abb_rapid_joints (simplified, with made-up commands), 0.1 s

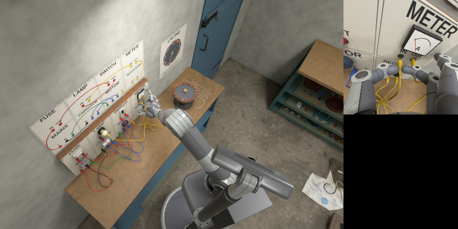R joints -39 43 -29 118 -2 -52 109, 742 197 1087, 85 31 -43, 47 -82 34, 5, tips 0 -17 159, 30 94 176, 0 12 161, -30 94 176. Torso joints 887. Base. Camera -119 443 2381, 47 -26 -85, -38 -92 7
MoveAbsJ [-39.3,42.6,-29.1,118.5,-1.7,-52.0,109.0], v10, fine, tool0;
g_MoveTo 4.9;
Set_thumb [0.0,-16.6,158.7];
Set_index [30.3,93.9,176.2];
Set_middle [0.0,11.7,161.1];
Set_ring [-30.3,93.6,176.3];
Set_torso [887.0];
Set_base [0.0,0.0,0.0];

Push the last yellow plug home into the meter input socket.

MoveAbsJ [-35.9,45.2,-26.7,119.3,3.7,-65.6,110.5], v150, fine, tool0;
g_MoveTo 0.0;
Set_thumb [0.0,-4.6,151.7];
Set_index [30.3,93.6,176.2];
Set_middle [0.0,-8.3,149.1];
Set_ring [-30.3,94.6,176.3];
